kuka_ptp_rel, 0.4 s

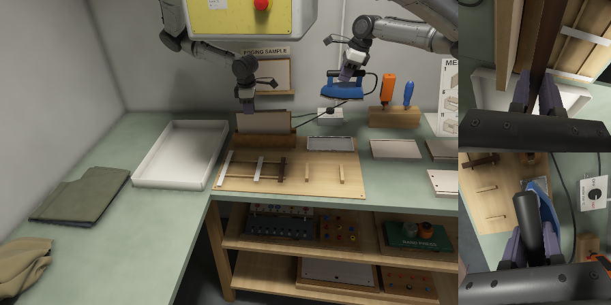R joints 20 55 -53 126 61 -75 -45, 314 -199 298, -7 34 -94, 98 21 0, 25. L joints 43 36 -111 125 29 -79 30, 192 123 193, 0 1 -100, -96 -28 0, 17. Torso joints 668. Base. Camera -798 -334 778, 70 41 -58, 42 -90 -13

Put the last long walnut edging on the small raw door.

R: PTP_REL {A1 0.06, A2 -0.14, A3 -0.02, A4 -0.07, A5 -0.03, A6 -0.03, A7 0.02}
R: GRIP(0.0)
L: PTP_REL {A1 1.41, A2 1.02, A3 -0.29, A4 0.08, A5 0.71, A6 1.07, A7 -3.24}
L: GRIP(0.0)
